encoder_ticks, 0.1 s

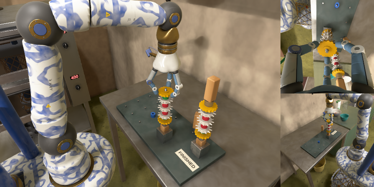R joints -12 5 -22 96 2 79 13, 443 -56 277, 0 0 -100, 92 -39 0, 51, tips 0 -34 146, 29 16 146, -29 17 146. Torso joints 571. Base. Camera 94 -488 661, 40 71 -58, 85 -52 -5
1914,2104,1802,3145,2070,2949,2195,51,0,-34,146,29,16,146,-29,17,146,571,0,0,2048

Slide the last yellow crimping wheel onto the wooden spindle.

1914,2105,1802,3154,2070,2938,2194,37,0,-24,143,17,10,142,-17,9,142,571,0,0,2048
